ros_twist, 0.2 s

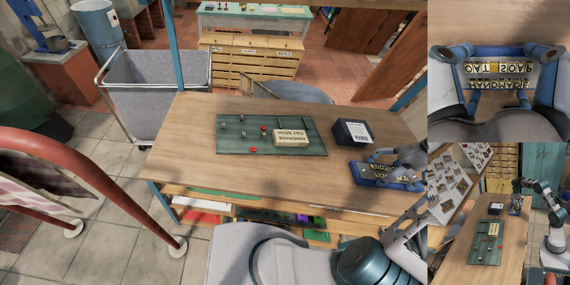R 438 -456 45, 0 0 -100, 71 70 0, 124, tips 0 -71 157, 71 0 157, 0 71 158, -71 0 158. Base. Camera 14 174 656, 60 9 -79, 15 -99 0

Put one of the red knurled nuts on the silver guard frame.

twist: {linear: {x: -0.001, y: -0.001, z: 0.064}, angular: {x: 0.00, y: 0.00, z: 0.00}}
gripper: {position: 0.124}
thumb: {thumb_x: 0.000, thumb_y: 0.000, thumb_z: 0.000}
index: {index_x: 0.000, index_y: 0.000, index_z: 0.000}
middle: {middle_x: 0.000, middle_y: 0.000, middle_z: 0.000}
ring: {ring_x: 0.000, ring_y: 0.000, ring_z: 0.000}
cmd_vel: {linear: {x: 0.000, y: 0.000}, angular: {z: 0.00}}
